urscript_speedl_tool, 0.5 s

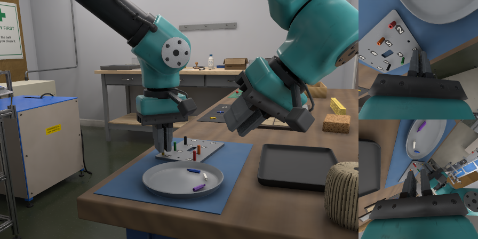R 95 120 506, -61 72 31, -78 -49 -39, 14. L -39 194 626, 0 100 0, -94 0 -34, 5. Camera 224, 0 22 98, 100 2 0

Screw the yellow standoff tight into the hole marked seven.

speedl(in_tool([0.000, 0.000, 0.000, 0.00, 0.00, 0.00]), a=5) # right
rq_move(218) # right
speedl(in_tool([0.000, 0.000, 0.000, 0.00, 0.00, 2.00]), a=5) # left
rq_move(242) # left
